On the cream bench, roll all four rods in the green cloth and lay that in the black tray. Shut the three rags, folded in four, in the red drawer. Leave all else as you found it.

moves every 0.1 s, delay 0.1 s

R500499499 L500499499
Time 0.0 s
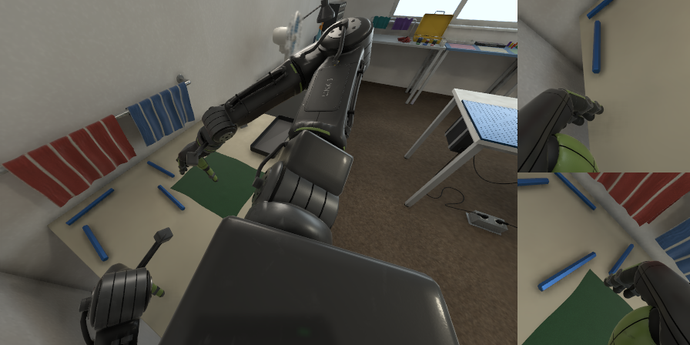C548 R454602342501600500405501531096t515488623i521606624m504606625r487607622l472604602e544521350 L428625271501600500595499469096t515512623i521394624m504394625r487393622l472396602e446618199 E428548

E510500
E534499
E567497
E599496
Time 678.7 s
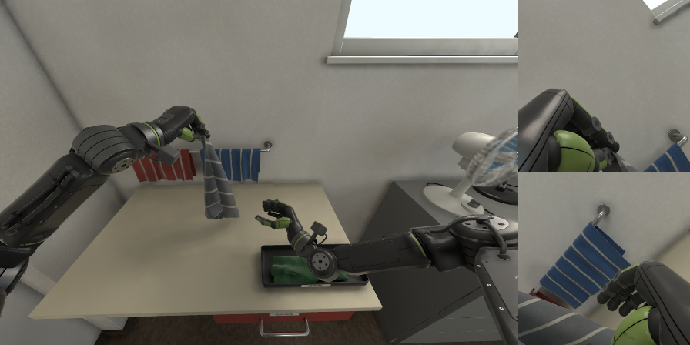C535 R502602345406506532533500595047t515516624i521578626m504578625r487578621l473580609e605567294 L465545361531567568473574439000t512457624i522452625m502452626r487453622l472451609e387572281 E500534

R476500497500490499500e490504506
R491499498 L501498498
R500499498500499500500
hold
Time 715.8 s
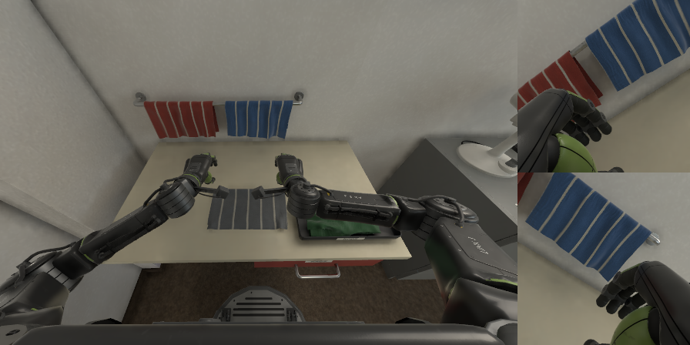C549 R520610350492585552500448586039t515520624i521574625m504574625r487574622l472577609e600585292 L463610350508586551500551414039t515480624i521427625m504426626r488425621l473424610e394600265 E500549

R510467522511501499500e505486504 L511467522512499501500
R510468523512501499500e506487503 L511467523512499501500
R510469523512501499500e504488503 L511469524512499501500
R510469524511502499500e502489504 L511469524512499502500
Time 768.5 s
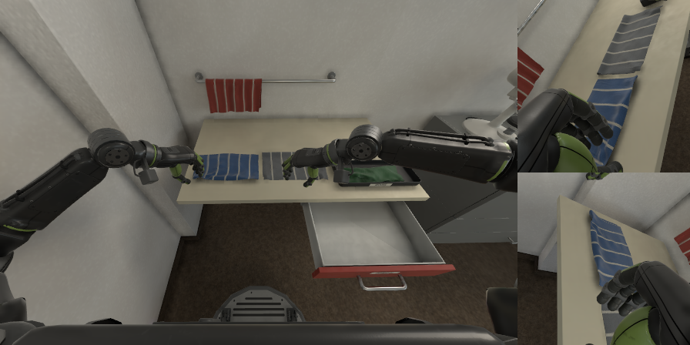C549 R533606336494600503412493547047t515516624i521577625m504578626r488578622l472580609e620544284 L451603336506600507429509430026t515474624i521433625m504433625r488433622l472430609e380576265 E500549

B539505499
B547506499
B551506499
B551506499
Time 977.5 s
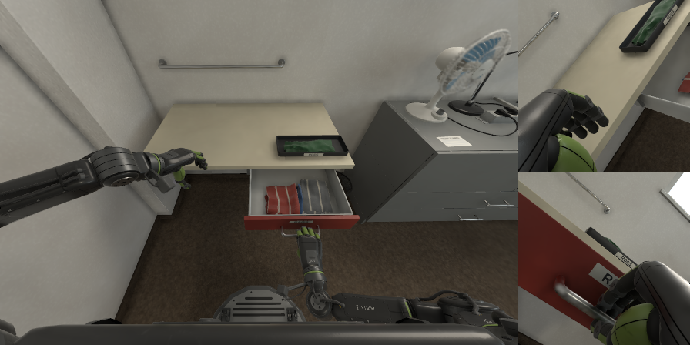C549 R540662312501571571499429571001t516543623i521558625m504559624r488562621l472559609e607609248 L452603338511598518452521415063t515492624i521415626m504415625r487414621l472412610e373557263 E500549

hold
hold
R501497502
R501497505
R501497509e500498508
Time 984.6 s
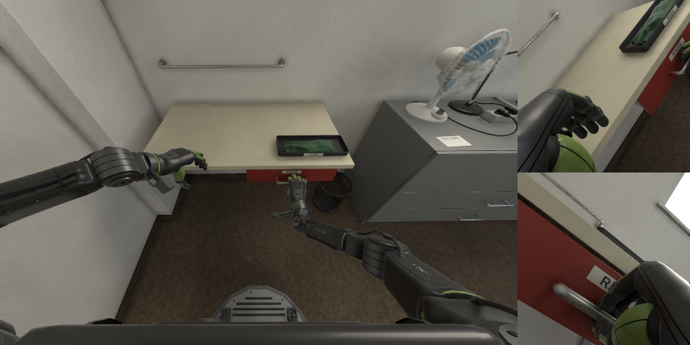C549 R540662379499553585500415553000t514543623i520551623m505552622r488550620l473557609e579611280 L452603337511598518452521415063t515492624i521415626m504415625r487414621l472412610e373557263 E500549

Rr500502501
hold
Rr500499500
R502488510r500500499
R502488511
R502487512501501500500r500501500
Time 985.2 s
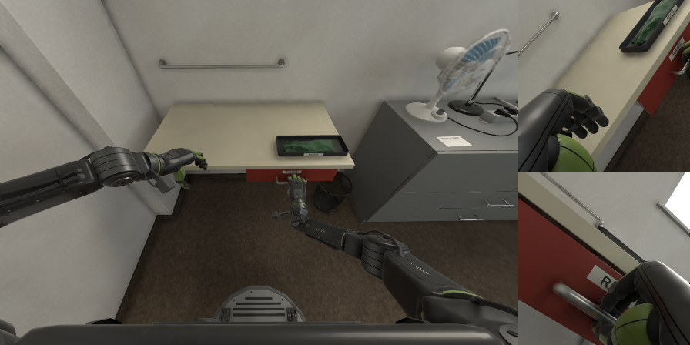C549 R540662379499553585500415553000t514543623i520551623m505552622r488551620l473557609e579611280 L452603338511598518452521415063t515492624i521415626m504415625r487414621l472412610e373557263 E500549

R502487512r500499500
Rm500499500r500499500
R501486508
hold
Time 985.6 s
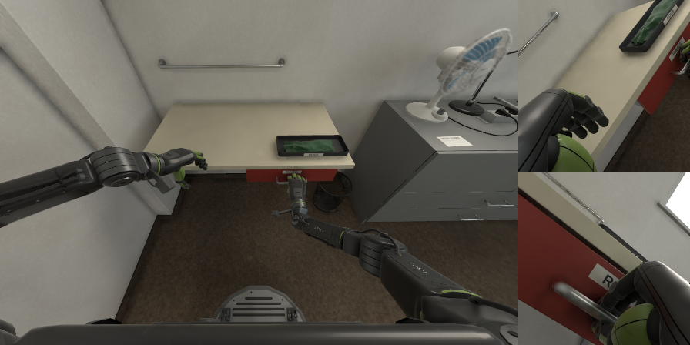C549 R540662380500553585499415553000t514543623i520551623m505552622r488550620l473557609e577611280 L452603337511598518452521415063t515492624i521415626m504415625r487414621l472412610e373557262 E500549

hold
R501486506
R501485505t503518491i500498498m500505501r499506501l499505501
Rt501495500i501513502m499516503r500512501l499513501
R501485503500501501500t501478502i500517503m499521504r499524502l499517501
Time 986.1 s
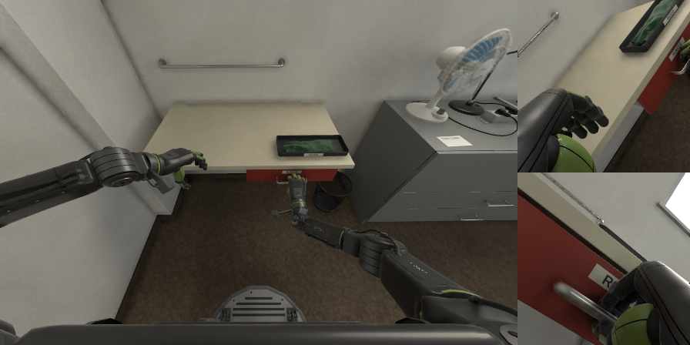C549 R540662380500553585499415553000t514542623i520551622m505552622r488551620l473558609e577611280 L452603337510598518452521415063t515492624i521415626m504415625r487414621l472412610e373556262 E500549

R501486501t501477501i501522503m499522504r500519501l499514500
R501490501t500480499i500520502m500523504r500514500l501509499
R501494502t500491500i501519502m500521503r500509500l501505499
R501495503t500499500i500517501m500519502r500507500
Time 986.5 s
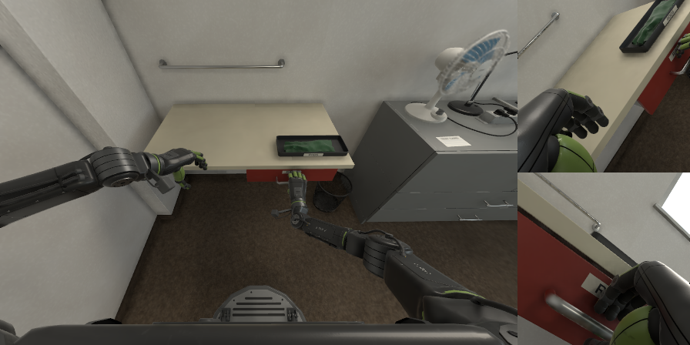C549 R540659380500552585501415552032t515519624i521566624m504566623r488572621l472575610e580610281 L452603338511598519452521415063t515492624i521415626m504415625r487414621l472412610e373557263 E500549

R501495503i500516501m500517502r500503500l500501500
R501494503i500516501m500516502r500500501
R502494503r500498500
Ri501513501
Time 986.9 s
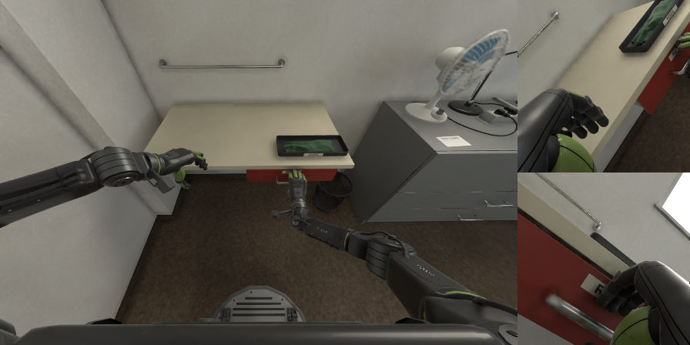C549 R539659379500553585500415553042t515518624i521574624m504576624r488577621l473578609e581611280 L452603338511598518452521415063t515492624i521415626m504415625r487414621l472412610e373557263 E500549

Ri501512501m500511503
Rm500510503
Rm499509503
Ri500511501
R501495505t500493500i500519500m499517501r500508500l500508500e500496506
R501495502t500490500i500523499m499521500r500510500
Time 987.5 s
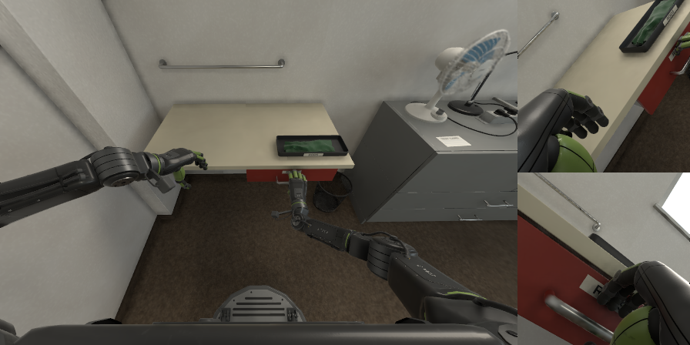C549 R539659378500553585500415553044t515518624i521576625m504578625r488576621l473578609e582611280 L452603338511598518452521415063t515492624i521415626m504415625r487414621l472412610e373557263 E500549

R502493498i501524499m499521500
R502491493500500500500i501522498m500518500
R502490488m500511500l500502500
R502489481i500507498m500504500
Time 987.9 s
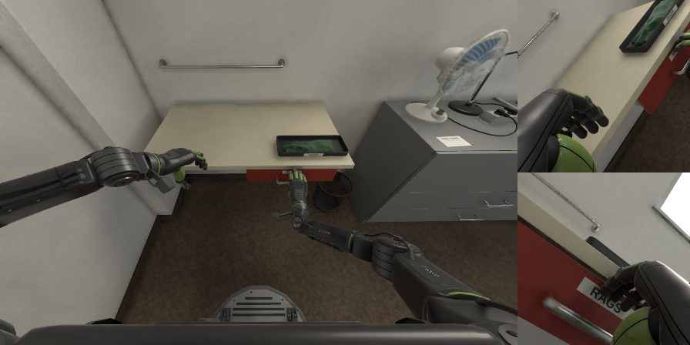C549 R539657375500553585500415553071t515509624i521595625m503595626r488585621l473585609e585610278 L452603338511598518452521415063t515492624i521415626m504415625r487414621l472412610e373557263 E500549

R502487476499500500500i500498500m500494500l500502500
R504486475497499500500i499488502m500488500
R504484477496499500500i499486502m500488500
R504483478494500500500i500489501m500492500
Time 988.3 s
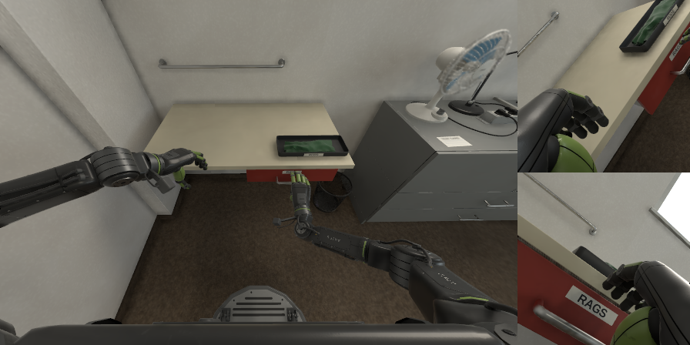C549 R540652366499555584500416555073t515508624i521597624m504594626r488585621l473588609e594609273 L452603338511598518452521415063t515492624i521415626m504415625r487414621l472412610e373557263 E500549

R504482479492500500500i500494500
R505480480491500500500e522486494
R505479481491500500500
R505479482491499499500
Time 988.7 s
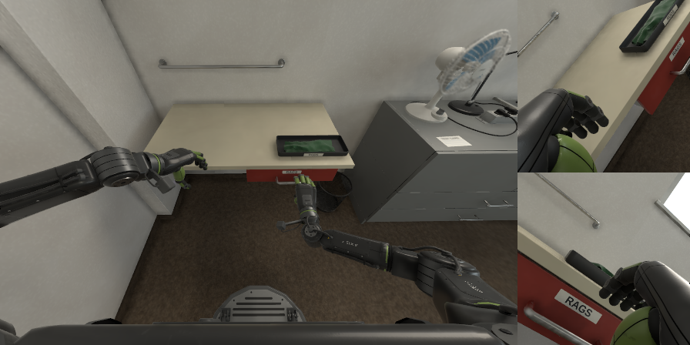C549 R542645357500564577500423564063t515508624i521586625m504586626r488585621l473588609e604604268 L452603338511598518452521415063t515492624i521415626m504415625r487414621l472412610e373557263 E500549

R506479483491497499500
R508479484491495499500
R510478484491494499500
R513478486491492499500
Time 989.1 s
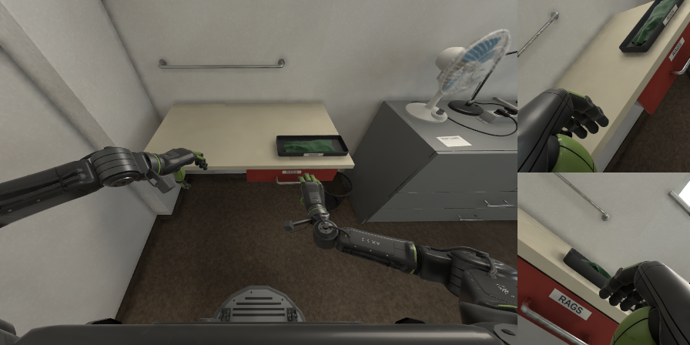C549 R545637349498574567496433574063t515508624i521586625m504586626r488585621l473588609e613596266 L452603338511598518452521415063t515492624i521415626m504415625r487414621l472412610e373557263 E500549

R514479487490490499500
R513481490491490500500
R511484493492490500500
R509488496494492499500
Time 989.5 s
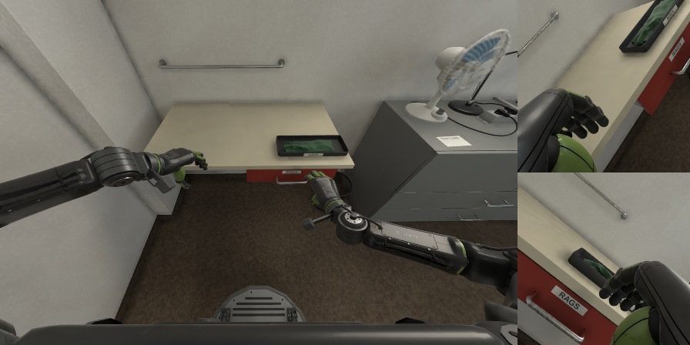C549 R550628343491583555485444582063t515508624i521586625m504586626r488586621l473588609e624582262 L452603338511598518452521415063t515492624i521415626m504415625r487414621l472412610e373557263 E500549

R506491498496495499500
R504495499
hold
hold
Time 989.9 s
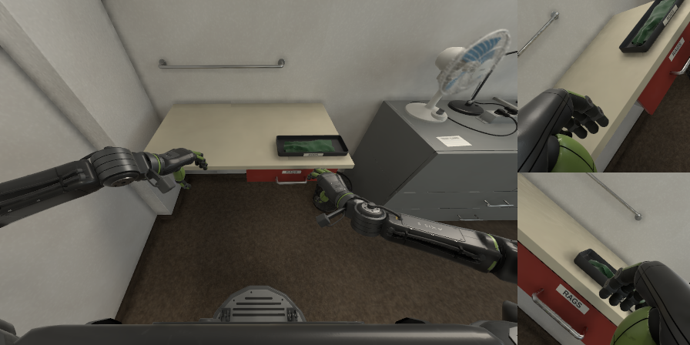C549 R552625342487587548477450584063t515508624i521586625m504586626r488586621l473588609e628575260 L452603338510598518452521415063t515492624i521415626m504415625r487414621l472412610e373557263 E500549

hold
hold
hold
hold
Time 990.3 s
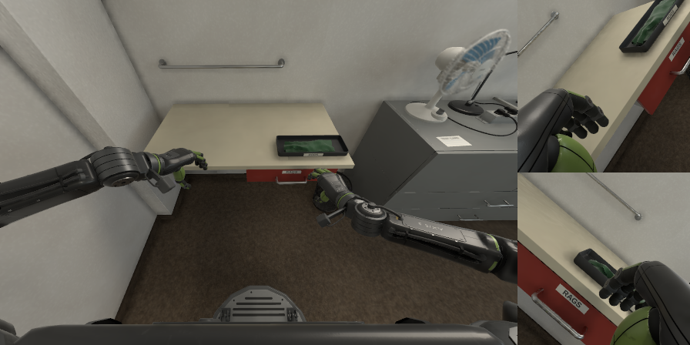C549 R553625342487587548477450584063t515508624i521586625m504586626r488586621l473588609e628575260 L452603338510598518452521415063t515492624i521415626m504415625r487414621l472412610e373557263 E500549

hold
hold
hold
hold
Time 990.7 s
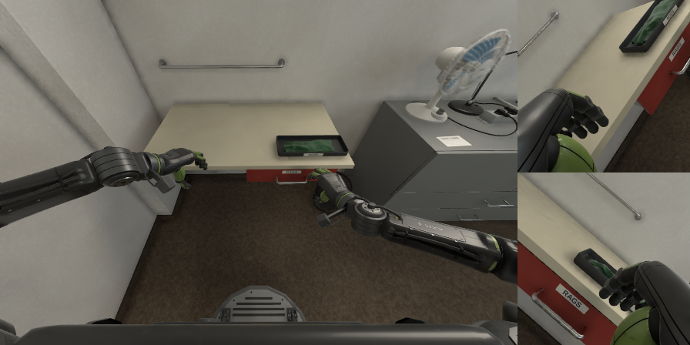C549 R553625342487587548477450584063t515508624i521586625m504586626r488586621l473588609e628575260 L452603338510598518452521415063t515492624i521415626m504415625r487414621l472412610e373557263 E500549

done
